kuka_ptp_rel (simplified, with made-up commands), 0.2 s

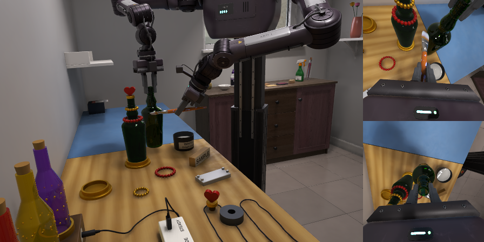R joints 94 75 -113 129 -75 -12 83, 329 -290 266, 0 -1 -100, -87 50 0, 26. L joints 53 20 -92 98 -37 -21 -105, 343 -157 191, 2 -63 -77, -94 -28 20, 10. Torso joints 930. Base. Camera 1203 327 429, -84 -47 -27, -47 88 -6

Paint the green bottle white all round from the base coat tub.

R: PTP_REL {A1 2.74, A2 -0.38, A3 -3.17, A4 -0.17, A5 0.79, A6 0.53, A7 -0.87}
R: GRIP(0.0)
L: PTP_REL {A1 -1.13, A2 -0.47, A3 -1.07, A4 -2.03, A5 1.98, A6 0.47, A7 -1.98}
L: GRIP(0.0)
